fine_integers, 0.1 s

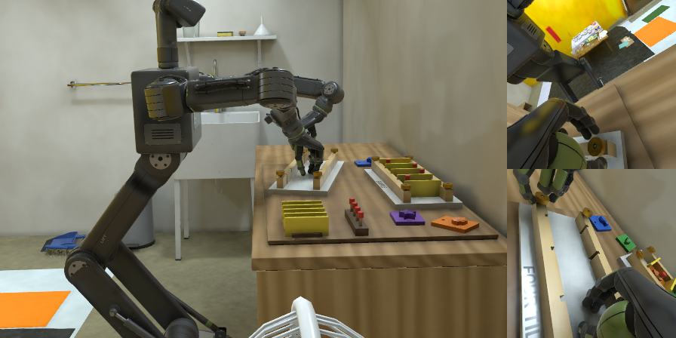R 444 30 45, 0 3 -100, 83 56 1, 17, tips 15 30 124, 23 63 125, 6 62 125, -10 41 66, -22 39 60. L 446 256 78, 0 0 -100, 98 17 0, 32, tips 15 -23 125, 24 -70 126, 7 -70 125, -10 -40 66, -22 -39 59. Base. Camera 311 -1806 445, -2 98 -21, 100 2 -3
44364,2975,4458,-14564,-27627,-386,1736,1481,3007,12418,2335,6262,12519,612,6224,12508,-990,4051,6622,-2170,3901,5951,44607,25640,7802,-20176,-24060,3,3160,1509,-2337,12459,2358,-6979,12555,665,-7016,12547,-989,-3998,6615,-2154,-3920,5945,0,0,0

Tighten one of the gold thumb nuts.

44321,2754,3136,-14626,-27656,-385,1780,1482,3017,12512,2334,6273,12523,614,6177,12532,-991,4053,6636,-2149,3903,5953,44694,25643,7766,-20173,-24062,34,3151,1521,-2350,12477,2364,-6995,12558,658,-6937,12559,-998,-3998,6540,-2117,-3927,5925,18,14,2
